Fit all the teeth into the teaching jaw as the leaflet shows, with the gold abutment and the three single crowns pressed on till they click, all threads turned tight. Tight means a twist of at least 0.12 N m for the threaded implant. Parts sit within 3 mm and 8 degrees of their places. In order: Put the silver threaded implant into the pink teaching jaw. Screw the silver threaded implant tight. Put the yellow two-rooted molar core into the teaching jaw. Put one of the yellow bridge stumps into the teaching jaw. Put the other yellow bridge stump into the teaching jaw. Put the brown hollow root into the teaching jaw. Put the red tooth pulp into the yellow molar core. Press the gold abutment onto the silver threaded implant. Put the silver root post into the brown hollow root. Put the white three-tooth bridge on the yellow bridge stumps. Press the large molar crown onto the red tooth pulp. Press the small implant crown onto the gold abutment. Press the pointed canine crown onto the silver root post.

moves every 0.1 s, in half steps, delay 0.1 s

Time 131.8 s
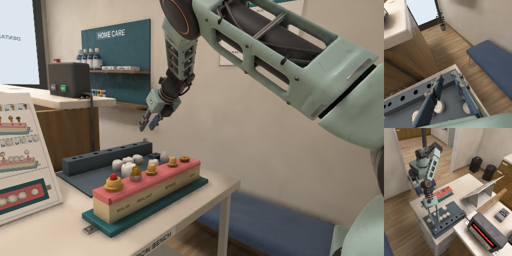C511 R458545476453568556577500564032e503472354

R493516519
R495508505
hold
hold
R500500500
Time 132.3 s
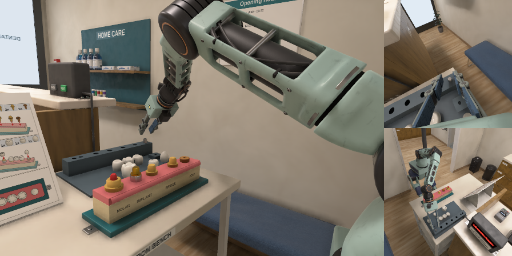C511 R456549482453567558578500562032e503477358

hold
R500500500
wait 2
R497514504500502500500
R495528507
R493536509
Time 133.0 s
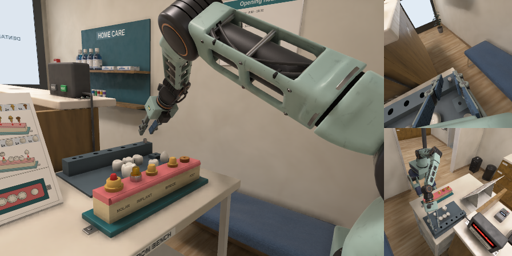C511 R456551483454566559579500562032e502479359

R494532509
R495524507
R497514506
R498508502
hold
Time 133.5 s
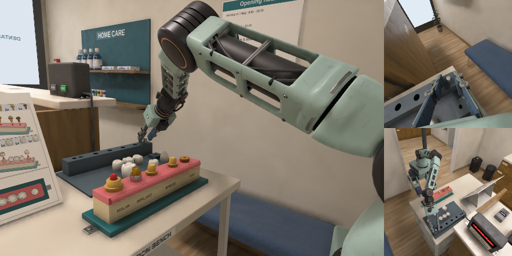C511 R454557484454566559579500562032e502482361

R500500500
R500498500500500500468
hold
hold
R500500500
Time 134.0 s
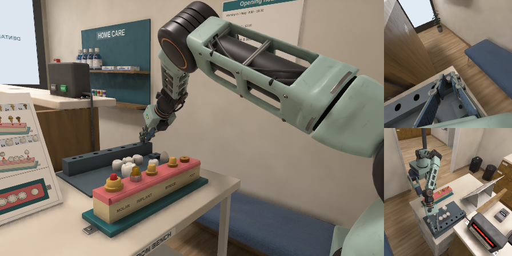C511 R454557484454566559579500562015e502483361

hold
hold
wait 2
R500478500
R500456500
R506446491e499476482
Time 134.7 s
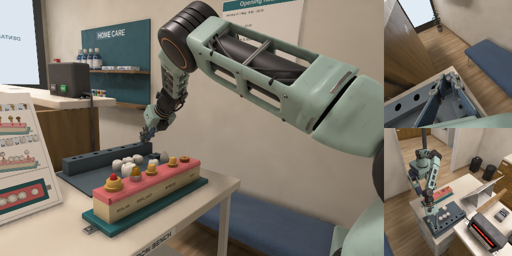C511 R454554484454566559579500562015e502481361

R513454480
R529462458
R545468434
R555476420498500498500
R558482414e522428437
